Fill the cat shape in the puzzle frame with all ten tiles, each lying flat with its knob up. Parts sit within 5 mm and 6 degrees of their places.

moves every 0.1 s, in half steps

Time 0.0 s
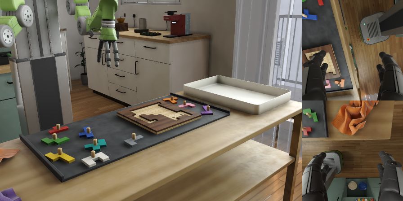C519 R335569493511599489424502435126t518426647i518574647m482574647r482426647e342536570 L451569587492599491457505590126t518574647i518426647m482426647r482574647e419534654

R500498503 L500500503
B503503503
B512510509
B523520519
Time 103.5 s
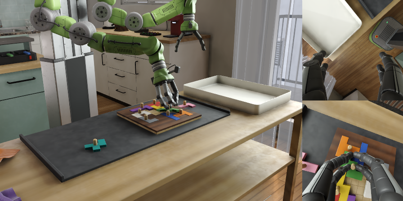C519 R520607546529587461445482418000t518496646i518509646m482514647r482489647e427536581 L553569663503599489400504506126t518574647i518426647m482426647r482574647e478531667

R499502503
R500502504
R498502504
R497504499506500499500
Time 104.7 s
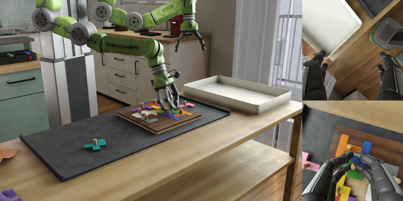C519 R521610544531593478445499416000t518496646i518509646m482514647r482489647e428536578 L553569663503599489400504506126t518574647i518426647m482426647r482574647e478531667

hold
R498500501t500500499i500499499m500494497r500505498
Rt500491500i500506500m500500498r500498499
Rt500482501i500514501m500507499r500490500
R497496499t500481501i500516501m500510500r500487500
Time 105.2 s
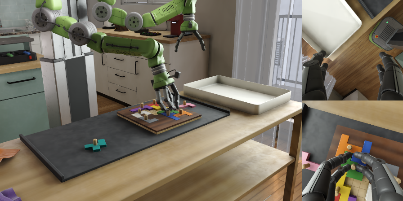C519 R521610544531593478445499416010t518487646i518513646m482516646r482487646e428536578 L553569663503599489400504506126t518574647i518426647m482426647r482574647e478531667

R497486499m500510500
R498474501t500495500i500506500m500505500
R504458507499504498500i500502500
R507452517498510497500
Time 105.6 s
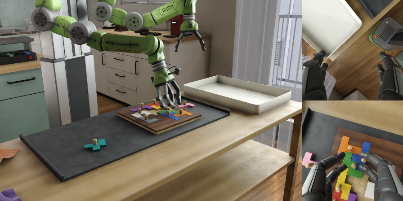C519 R521605545531592478444499417034t518475647i518525647m482524646r482476647e428535578 L553569663503599489400504506126t518574647i518426647m482426647r482574647e478531667

R519460533496518493500
R528476548495526491500t500501500i500499500
R536488562491532489500
R539496567491536489500
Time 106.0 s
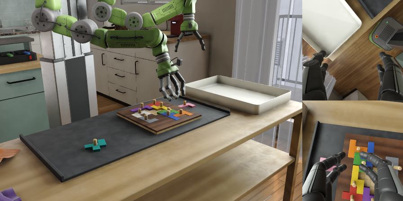C519 R526600553532590469431499428033t518476647i518524647m482524646r482476647e430534582 L553569663503599489400504506126t518574647i518426647m482426647r482574647e478531667

R539498567490536490500
R536498562490534490500
R530500556491530492500
R525502548492526493500
